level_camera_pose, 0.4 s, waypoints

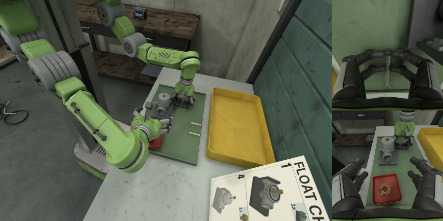R -13 454 396, 21 47 86, 97 0 -24, 101, tips 18 -59 146, 18 59 146, -18 59 147, -18 -59 147. L 122 583 600, 0 100 0, -95 0 31, 10, tips 19 13 129, 18 -12 129, -18 -11 128, -18 12 128. Base. Camera 591, 5 72 69, 100 -7 0
R497613349521547586597500476101t500500500i500500500m500500500r500500500 L530646400500600500405500531010t500500500i500500500m500500500r500500500 B500500500

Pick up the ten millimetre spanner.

R497613349521547586597500476102t500499500i500501500m500501500r500499500 L531643400500600500405500532000t500491494i500515491m500514492r500486492
